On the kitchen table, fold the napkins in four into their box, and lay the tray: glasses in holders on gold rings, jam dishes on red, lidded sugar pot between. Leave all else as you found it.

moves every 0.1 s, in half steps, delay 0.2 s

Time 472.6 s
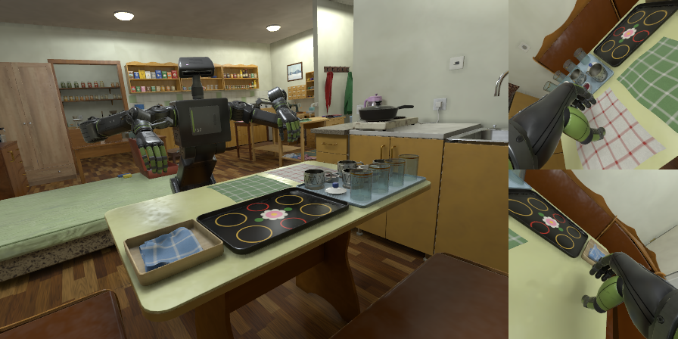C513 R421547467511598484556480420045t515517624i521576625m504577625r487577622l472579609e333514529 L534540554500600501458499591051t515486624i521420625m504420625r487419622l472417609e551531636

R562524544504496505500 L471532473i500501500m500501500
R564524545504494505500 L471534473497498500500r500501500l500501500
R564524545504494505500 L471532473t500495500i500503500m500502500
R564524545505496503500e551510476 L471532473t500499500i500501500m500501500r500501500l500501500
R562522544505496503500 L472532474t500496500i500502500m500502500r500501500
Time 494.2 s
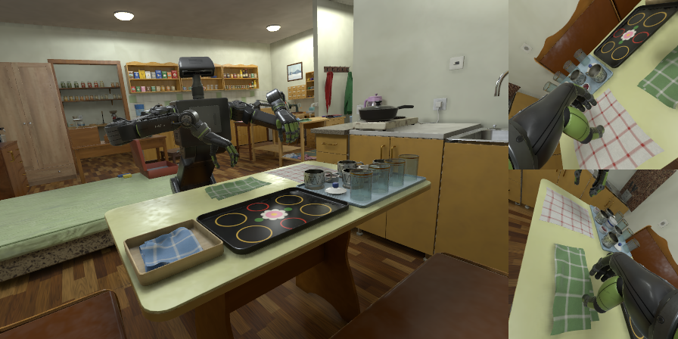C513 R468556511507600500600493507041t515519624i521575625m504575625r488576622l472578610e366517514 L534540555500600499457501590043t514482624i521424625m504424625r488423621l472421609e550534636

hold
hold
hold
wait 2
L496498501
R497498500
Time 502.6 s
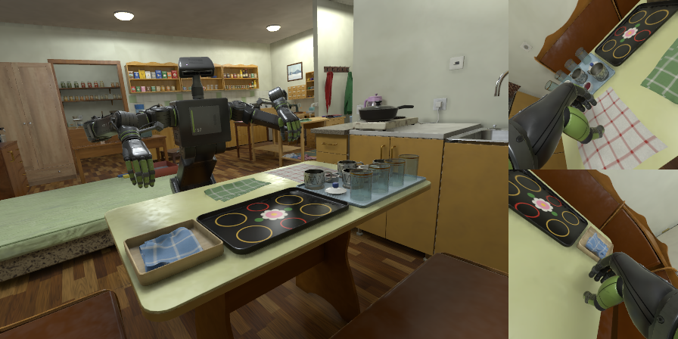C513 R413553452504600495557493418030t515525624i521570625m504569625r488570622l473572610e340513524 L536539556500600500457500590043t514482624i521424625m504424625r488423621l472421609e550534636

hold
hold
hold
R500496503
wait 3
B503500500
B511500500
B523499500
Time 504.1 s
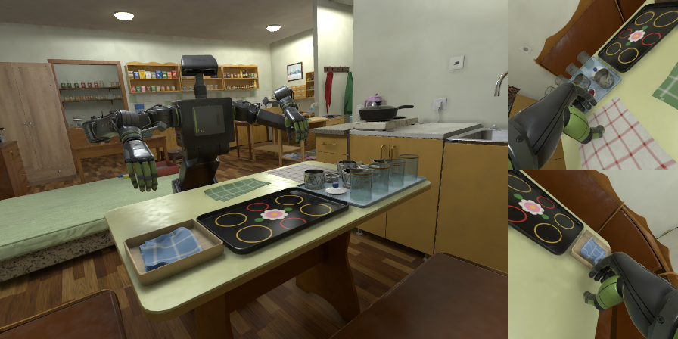C513 R421553438504600494557493418030t515525624i521570625m504569625r488570622l473572610e347514512 L543539541500600500457500590043t514482624i521424625m504424625r488423621l472421609e557534624

B555499500
B550499500
B543499500
B534499500
B523499500
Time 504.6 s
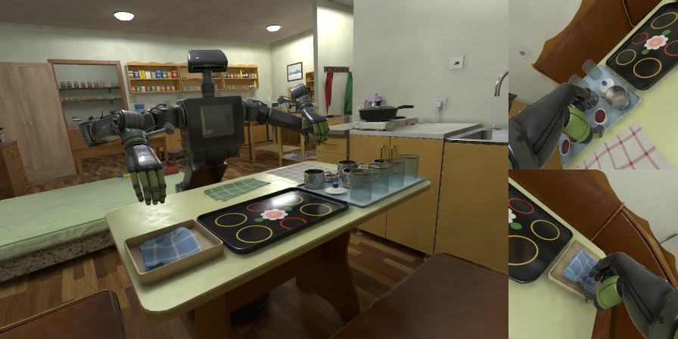C513 R435553412504600495557494418030t515525624i521570625m504569625r488570622l473572610e360514486 L557539515500600500457500590043t514482624i521424625m504424625r488423621l472421609e570534598

B511499500
hold
hold
hold
hold
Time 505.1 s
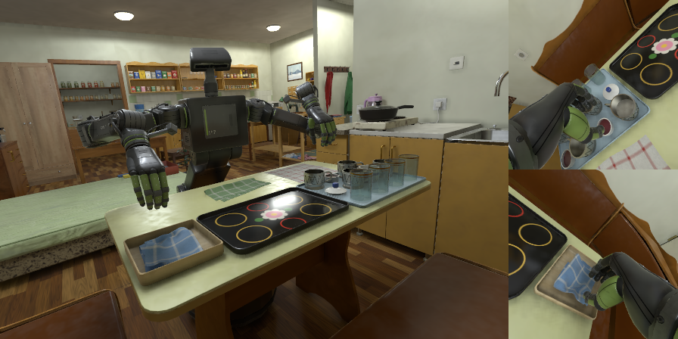C513 R438552405504600494557493418030t515525624i521570625m504569625r488570622l473572610e365513477 L561539509500600500457500590043t514482624i521424625m504424625r488423621l472421609e575533589

hold
hold
hold
hold
hold
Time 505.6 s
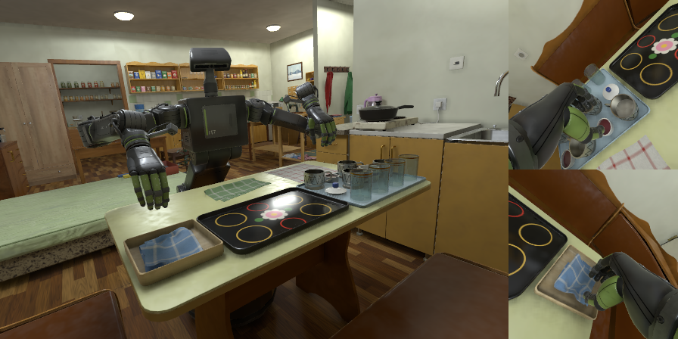C513 R439553405504600495557493418030t515525624i521570625m504569625r488570622l473572610e365514476 L561539508500600500457500590043t514482624i521424625m504424625r488423621l472421609e575534589

R501504502t500499500m500501500r500499500
R500512500501500502500t500504500i500498500m500499500l500499500
R500524500503500503500t500499500i500501500m500501500r500499500
R500536500503500503500t500505500i500498500m500499500r500498500l500498500
R502548499504500502500t500500501m500498500
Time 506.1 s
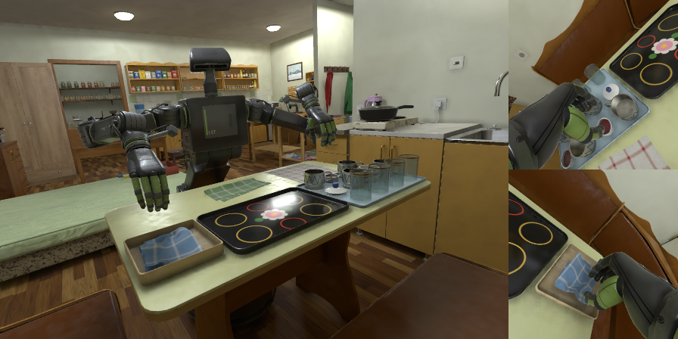C513 R439556405503600496557495418028t515526624i521569625m504569625r488569622l473571610e366514476 L561539508500600500457500590043t514482624i521424625m504424625r488423621l472421609e575534589

R502554499505500503500t500504500m500499500r500498500l500498500
R502550499t500499500i500498500m500498500
R502546499503500503500i500499500
R500536500t500499500
R500530500501500502500
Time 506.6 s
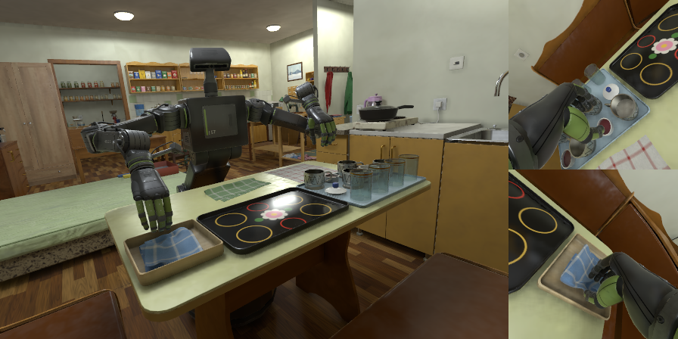C513 R439568404501600499557499418024t515528624i521567625m504567625r488567622l473569610e368518476 L561539508500600500457500590043t514482624i521424625m504424625r488423621l472421609e575534589

R498522501
R500518503
R500512503
R501506502
hold
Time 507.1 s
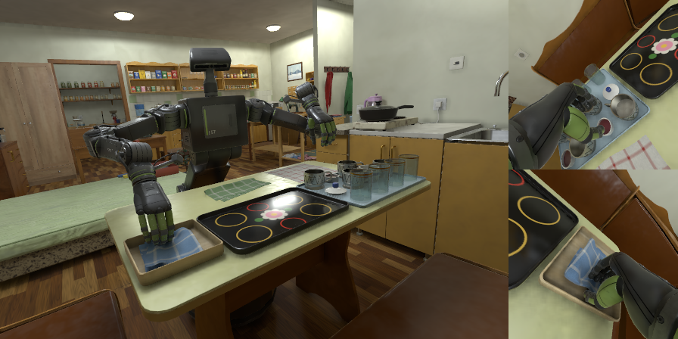C513 R439576404500600500557500418024t515527624i521566625m504567625r488567622l473569610e369521475 L561539508500600500457500590043t514482624i521424625m504424625r488423621l472421609e575534589

hold
R500498503
hold
hold
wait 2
R498500501
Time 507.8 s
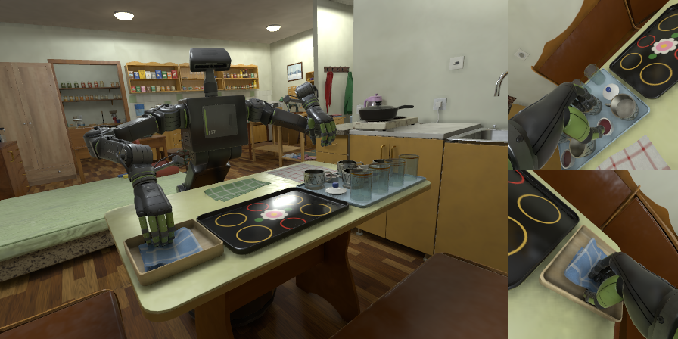C513 R439577404500600500557500418024t515527624i521566625m504566625r488567622l473569610e369521475 L561539508500600500457500590043t514482624i521424625m504424625r488423621l472421609e575534589

Rt500505500i500496500m500496500r500495500l500494500
hold
R501500502t500505500i500495500m500496500r500495500l500494500
Rt500504500i500495500m500496500r500495500l500494500
R500498503t500504500i500495500m500496500r500495500l500494500
Rt500504500i500495500m500496500r500495500l500494499
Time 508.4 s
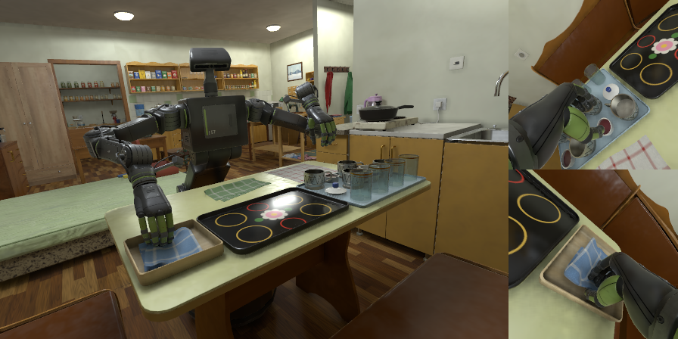C513 R439577404500600500557500418015t515532624i521562625m504562625r488562622l472562610e370522475 L561539508500600500457500590043t514482624i521424625m504424625r488423621l472421609e575534589

Rt500505500i500495500m500496500r500495500l500494499
Rt500505500i500494500m500496500r500495500l500494500
Rt500506500i500494500m500495500r500495500
Rt500507499i500493499m500495500r500495500l500495500
Rt500509499i500492498m500494500r500494500
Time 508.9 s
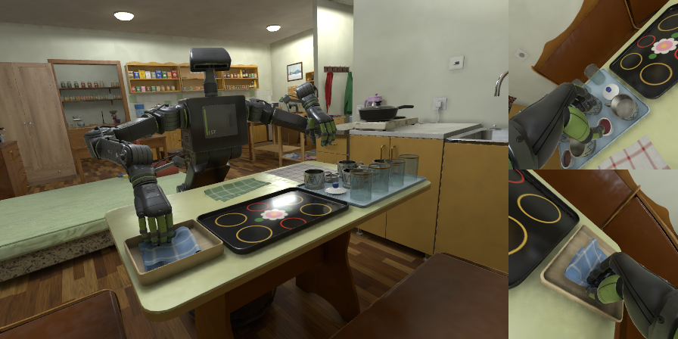C513 R439577404500600500557500418006t515536625i521556626m504557625r488555622l472553609e369521475 L561539508500600500457500590043t514482624i521424625m504424625r488423621l472421609e575534589

Rt500505499i500493498m500494499
Ri500497499m500493499
Rt501508498i499496499m500497499
Rt502515495i499493497m500497497
Rt502522493i498489496m501495497
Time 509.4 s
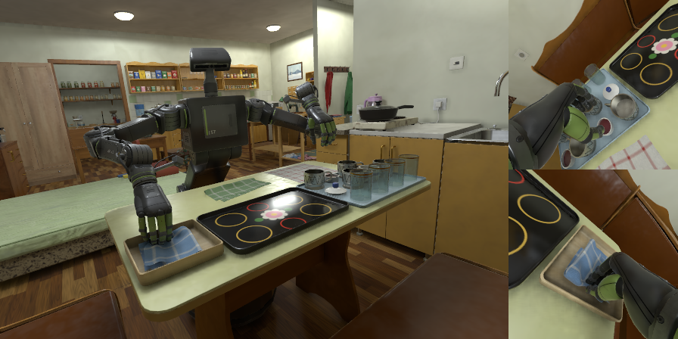C513 R439577404500600500557500418000t514537626i522552626m504551627r488547622l472548609e369521475 L561539508500600500457500590043t514482624i521424625m504424625r488423621l472421609e575534589

Rt503523491i499488495
Rm501494497
hold
hold
hold
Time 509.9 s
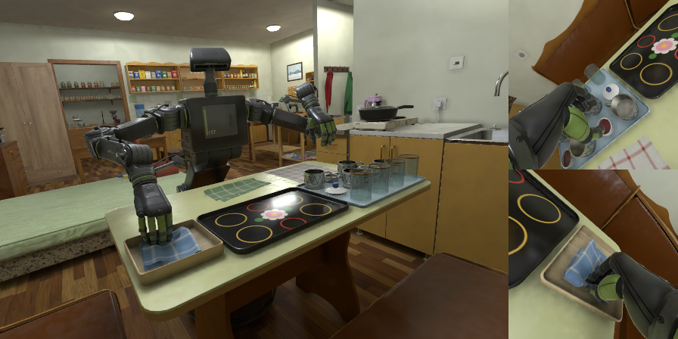C513 R439577404500600500557500418000t515540625i523552626m505552626r488547622l472548609e369521475 L561539508500600500457500590043t514482624i521424625m504424625r488423621l472421609e575534589

hold
R501496502
R501490502499500498500
R502480499496502498500
R502472499495502497500
R503464497495500497500
R503458495495500497500t502521492
R506454492493500495500
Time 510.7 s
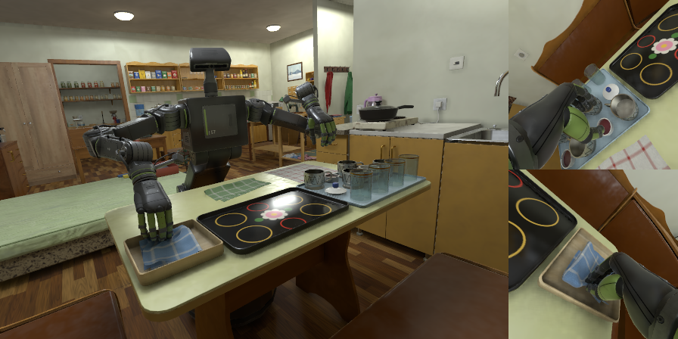C513 R439574404501600498556498417000t515540625i523552626m505552626r488547622l472548609e369521476 L561539508500600500457500590043t514482624i521424625m504424625r488423621l472421609e575534589

R509456489493500495500e502482496
R512454484492500494500
R514454480492500494500
R514454480492500494500
R514454480492500494500
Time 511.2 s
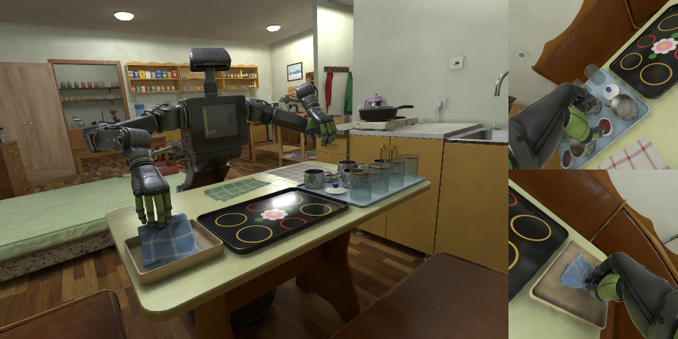C513 R441563400505600492556490418000t515540625i523552626m505552626r488547622l472548609e369517475 L561539508500600500457500590043t514482624i521424625m504424625r488423621l472421609e575534589

R514456480490500495500
R517458480490500495500
R517456477492500494500
R516458476492500494500
R517460474490500495500
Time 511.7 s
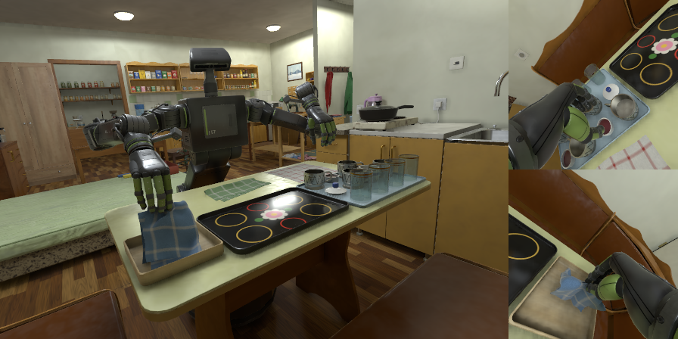C513 R446552394510598484555481419000t515540625i523552626m505552626r488547622l472548609e372515473 L561539508500600500457500590043t514482624i521424625m504424625r488423621l472421609e575534589

R519464473490500495500
R520468472491500492500
R520476472491500492500
R519484473490500495500
R517488474492502497500
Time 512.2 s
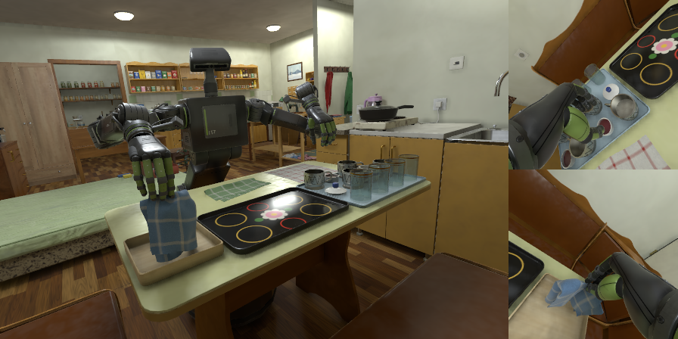C513 R452541385517596476554471421000t515540625i523552626m505552626r488547622l472548609e379514470 L561539508500600500457500590043t514482624i521424625m504424625r488423621l472421609e575534589

R513492481
R508494491497500497500
R503496497
hold
hold
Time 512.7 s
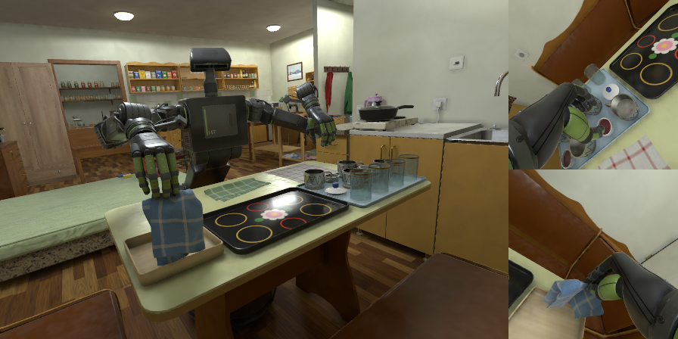C513 R455539379519594472553466422000t515540625i523552626m505552626r488547622l472548609e384514468 L561539508500600500457500590043t514482624i521424625m504424625r488423621l472421609e575534589

hold
hold
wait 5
R495496510501500502500
R489496518
R480494528504500505500
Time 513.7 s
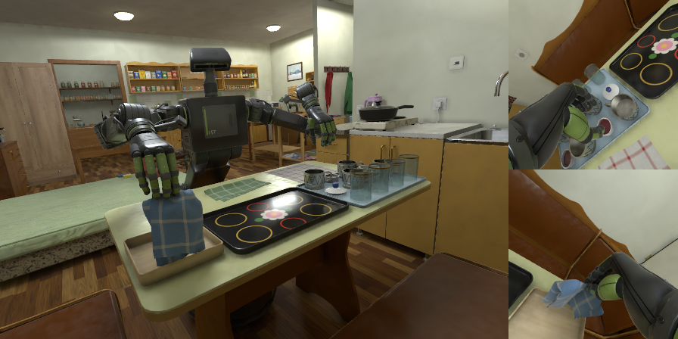C513 R455540379520594472553466422000t515540625i523552626m505552626r488547622l472548609e384514468 L561539508500600500457500590043t514482624i521424625m504424625r488423621l472421609e575534589

R472494541507500505500
R465494554510500505500e452490518
R459496563511500506500e446484521
R458496564512500508500
R456496565514498509500
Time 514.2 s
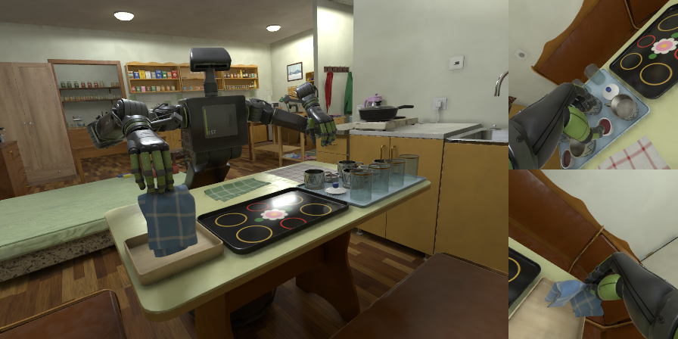C513 R449539388516596476554471421000t515540625i523552626m505552626r488547622l472548609e375513471 L561539508500600500457500590043t514482624i521424625m504424625r488423621l472421609e575533589

R458490564512498508500
R461494561512500508500
R462498560512500508500
R464502556511500506500
R467506550511500506500
